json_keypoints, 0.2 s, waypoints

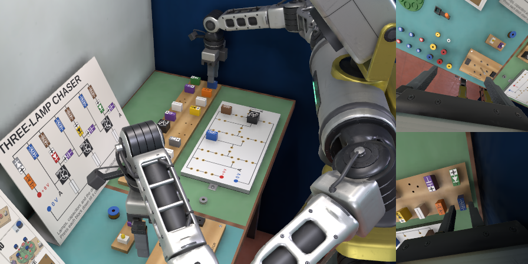R 357 -614 821, 0 1 -100, -25 -97 -1, 30. L 408 206 1006, 0 0 -100, 0 -100 0, 110. Base. Camera 256 757 1704, 8 -77 -64, -99 -12 1
{"right": {"points": [357.1, -614.6, 941.1, 363.3, -589.6, 821.3, 350.6, -637.9, 820.9]}, "left": {"points": [408.2, 205.8, 1126.3, 408.0, 140.8, 1006.3, 408.0, 270.8, 1006.3]}, "base": [0.0, 0.0, 0.000]}

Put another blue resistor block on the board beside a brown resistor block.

{"right": {"points": [357.3, -614.3, 941.0, 363.4, -589.6, 821.1, 350.9, -637.9, 820.9]}, "left": {"points": [408.1, 205.9, 1126.4, 407.9, 140.8, 1006.5, 408.0, 270.8, 1006.4]}}
